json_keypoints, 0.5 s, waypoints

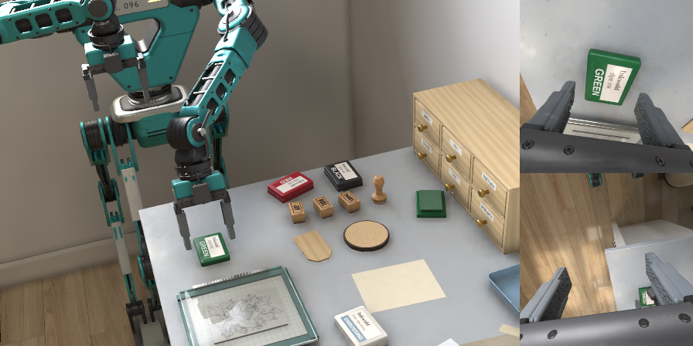R 384 -83 237, 0 0 -100, 0 100 0, 94. L 651 20 36, 38 0 -93, 0 100 0, 76. Camera 1862 -111 957, -82 17 -54, 26 96 -10
{"right": {"points": [384.3, -83.3, 356.5, 384.2, -140.3, 236.5, 384.4, -26.3, 236.6]}, "left": {"points": [606.1, 19.5, 147.0, 651.3, 67.6, 35.8, 651.5, -28.4, 35.8]}}

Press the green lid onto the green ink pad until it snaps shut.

{"right": {"points": [384.2, -83.3, 356.4, 384.1, -140.3, 236.4, 384.3, -26.3, 236.5]}, "left": {"points": [610.7, 19.6, 130.2, 656.1, 67.5, 19.1, 655.8, -28.5, 19.1]}}
